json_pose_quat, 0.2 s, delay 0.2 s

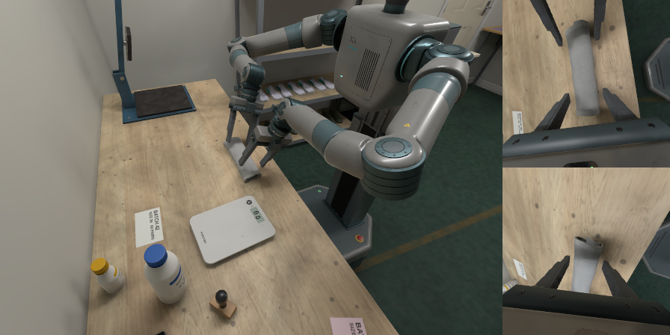R 549 -108 46, 36 27 -89, -93 1 -37, 80. L 552 39 45, 35 -28 -89, -93 1 -37, 81. Base. Camera 832 652 644, -30 -67 -68, -92 40 2
{"right": {"position": [0.549, -0.108, 0.046], "rotation": [0.230, -0.703, 0.672, -0.037], "gripper": 0.080}, "left": {"position": [0.552, 0.039, 0.045], "rotation": [0.035, -0.664, 0.711, -0.230], "gripper": 0.081}, "base": [0.000, 0.000, 0.000]}

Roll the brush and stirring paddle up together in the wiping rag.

{"right": {"position": [0.536, -0.119, 0.098], "rotation": [0.172, -0.704, 0.689, 0.021], "gripper": 0.089}, "left": {"position": [0.540, 0.051, 0.097], "rotation": [-0.022, -0.680, 0.712, -0.172], "gripper": 0.090}}
